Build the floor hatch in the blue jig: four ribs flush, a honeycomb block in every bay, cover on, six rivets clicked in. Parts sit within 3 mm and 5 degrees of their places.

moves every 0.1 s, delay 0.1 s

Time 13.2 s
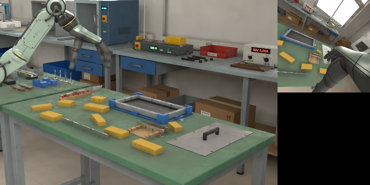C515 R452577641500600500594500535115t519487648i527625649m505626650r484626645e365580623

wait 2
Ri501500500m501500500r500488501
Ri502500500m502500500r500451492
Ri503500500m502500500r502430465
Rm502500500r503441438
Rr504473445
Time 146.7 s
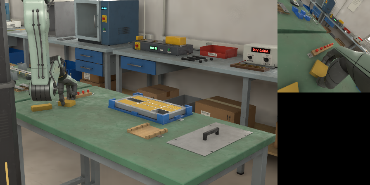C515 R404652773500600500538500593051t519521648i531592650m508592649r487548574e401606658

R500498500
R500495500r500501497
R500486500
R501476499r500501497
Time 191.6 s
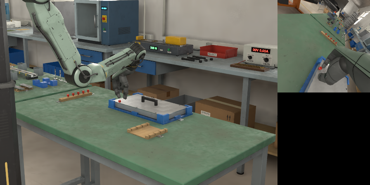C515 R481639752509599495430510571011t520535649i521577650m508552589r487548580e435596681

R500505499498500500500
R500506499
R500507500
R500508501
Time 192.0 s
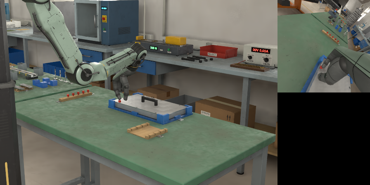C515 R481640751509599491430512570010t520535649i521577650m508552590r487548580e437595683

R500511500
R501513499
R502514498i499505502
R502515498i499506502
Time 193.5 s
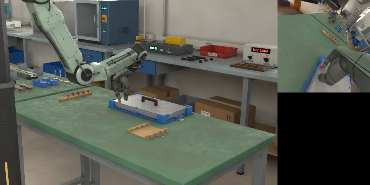C515 R480640751508599492430511570019t519532649i519587652m508552590r487548580e437595683

R456482526503500498500i500496499
R448491529504499498500i502489499
R447498531505499498500i502489499
R447501532506499499500i501494499
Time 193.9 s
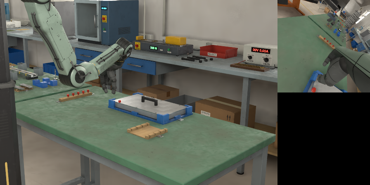C515 R461634763511599497429510570020t520530649i520587651m508552590r487548580e429597684

R448501532506500499500
R447501532506500499500
R445500532506500499500
R445500532506500499500
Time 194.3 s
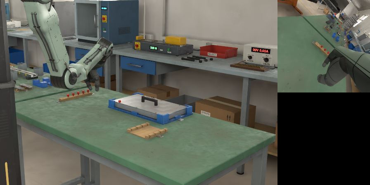C515 R438635778514599505429507571019t520530649i520583650m508552590r487548580e419600684

R447500532506499499500
R447500532506499499500
R448502532506500499500
R452507530505500499500
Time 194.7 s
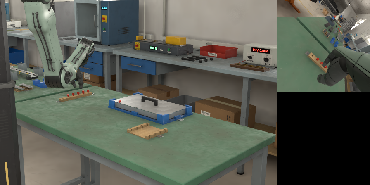C515 R414635793516598512429503570019t520530649i520583650m508552590r487548580e411600687

R464512522504500500500
R482516511503500500500
R495515503
R500510500
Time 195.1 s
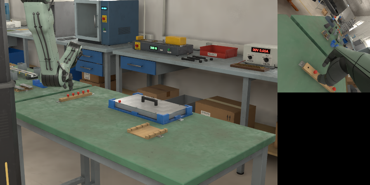C515 R401640801518597516429501571019t520530649i520583650m508552590r487548580e406599690

R501506500
hold
hold
hold
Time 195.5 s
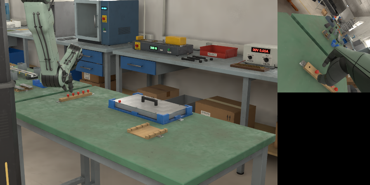C515 R402642801517597516429501571019t520530649i520583650m508552590r487548580e406599689

hold
hold
R500505499t500504500i500496500
R501511498t499505500i500495500
R501514498500499501500t500506500i501495500
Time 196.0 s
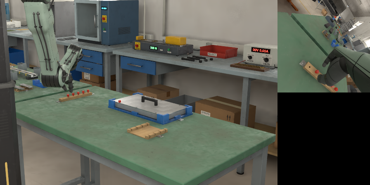C515 R402643801517597517429500571018t520530649i520582650m508552590r487548580e406599689

R500513500t500505500i501495500
R500511500t500506500i500495500
R500508500t500505500i500495500
R500504500t500506500i500495500
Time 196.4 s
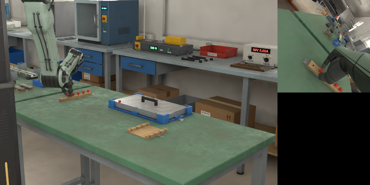C515 R402649800516597517429500570007t520538649i521576650m508552590r487548580e406600688

Rt500506500i501495500
Rt500506500i501494500
Rt500504499i501496499
Rt501508497i501491497m500500497r500500497
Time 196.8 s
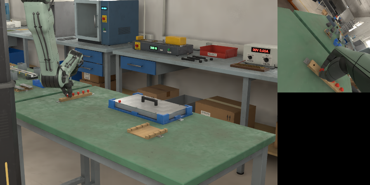C515 R402650800516597517429500570001t520543650i521572651m508552590r487548580e406600688

Rt501513495i502486495m500499496r500500496
Rt501514495i502486495
Rt501515495i502485495m500500496r500500496
R500498500t502515495m500500496
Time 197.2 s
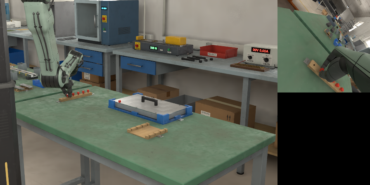C515 R402650800516597517429500570000t519544649i521571650m508552586r487548576e406600688

R500494500m500500496r500500497
R500484500m500500496r500501497
R503473500
R515463498500502500500m500500496r500501497
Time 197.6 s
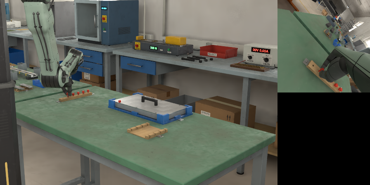C515 R402647800516597517429500570000t519544649i521571650m508552581r487549572e406600688

R530461496500505500500
R548474494500507500500m500501497r500501497
R560490493499508500500
R566498493499509500500
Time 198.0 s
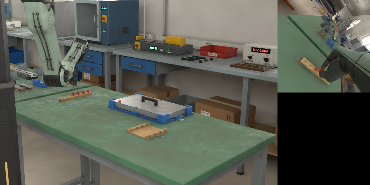C515 R414632799517597517433499574000t519544649i521571650m508552577r487550569e410599689

R566500493500510499500m500501499r500502499
R565501492500510499500
R565500492500509499500
R565499492500509499500
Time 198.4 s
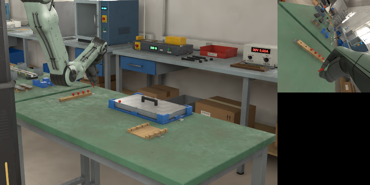C515 R443632795519597514444499583000t519544649i521571650m508554576r487552567e418598690

R565500492500510499500
R564501492499510499500
R564500493499509499500
R565499493500509499500
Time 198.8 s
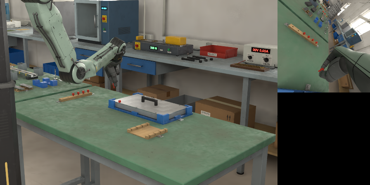C515 R471632791521597510457500590000t519544649i521571650m508554576r487552567e429594692

R564500492500510499500
R561503492500509499500
R554507494500508499500
R535513496500505499500
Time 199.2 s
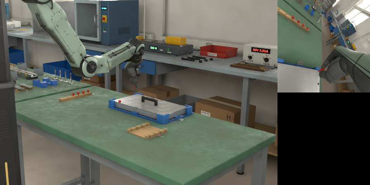C515 R499632787522597507469500595000t519544649i521571650m508554576r487552567e442588695

R515517498
R502514500501501499500
R499508501
R499505500500500500500
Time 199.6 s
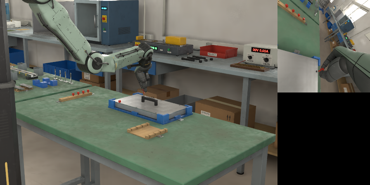C515 R509638786523597506474500597000t519544649i521571650m508554576r487552567e447585695

R500503500
hold
hold
Rt503514496
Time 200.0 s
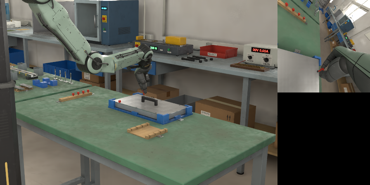C515 R509640786523597506474500597000t519544649i521571650m508554576r487552567e447585695

hold
hold
hold
R501500500501500501500
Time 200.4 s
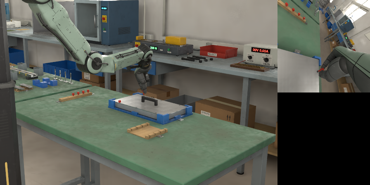C515 R509640786523597506474500597000t520544649i521570650m508554576r487552567e447585695

R501501500503500502500
R501502500504500502500
R501503499503500502500
R501503499502500502500
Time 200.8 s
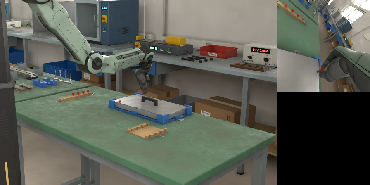C515 R510640786521597510474496597000t520544649i521570650m508554576r487552567e447585695

R501503499502500501500
R500504500
R499504500
R500504500
